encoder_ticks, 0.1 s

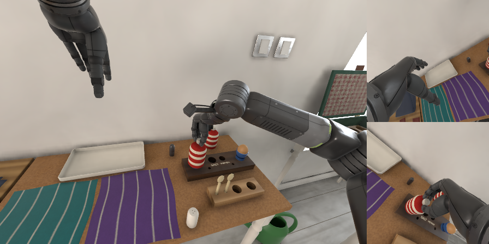R joints 112 55 -82 107 71 -81 52, 562 -243 160, -1 0 -100, 100 0 -1, 15, tips 15 29 124, 24 58 125, 6 59 126, -10 43 56, -22 42 51. L joints 137 15 -78 75 -95 101 -120, 536 25 384, 0 0 -100, -100 0 0, 96, tips 15 12 123, 21 -106 124, 4 -106 125, -13 -107 122, -28 -104 102. Torso joints 158. Base. Head -19 19. Camera 188 -32 480, 80 -31 -51, -32 -94 7
3317,2677,1112,3269,2857,1127,2643,15,15,29,124,24,58,125,6,59,126,-10,43,56,-22,42,51,3607,2217,1158,2904,971,3192,680,96,15,12,123,21,-106,124,4,-106,125,-13,-107,122,-28,-104,102,158,0,0,2048,1829,2270

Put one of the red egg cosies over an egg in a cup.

3322,2680,1095,3273,2854,1140,2650,1,15,41,121,23,53,123,6,52,123,-11,43,56,-21,42,51,3607,2217,1158,2904,971,3192,680,96,15,12,123,21,-106,124,4,-106,125,-13,-107,122,-28,-104,102,158,0,0,2048,1829,2270
